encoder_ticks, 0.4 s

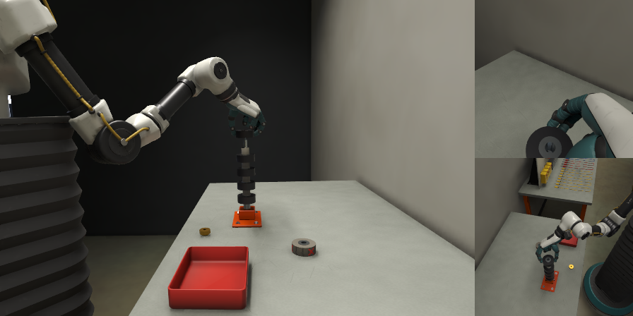R joints 25 5 102 0 -82 47, 584 -249 287, 29 38 -88, 79 -61 0, 51, tips 15 14 124, 24 80 125, 7 80 125, -10 42 56, -22 41 51. Torso joints 462. Base. Camera -146 -886 344, 73 67 -14, 67 -74 -3
2336,2100,3210,2052,1114,2587,51,15,14,124,24,80,125,7,80,125,-10,42,56,-22,41,51,462,0,0,2048

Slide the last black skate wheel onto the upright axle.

2325,2099,3202,2050,1133,2588,37,15,29,122,23,72,125,6,73,124,-10,42,56,-21,41,52,462,0,0,2048
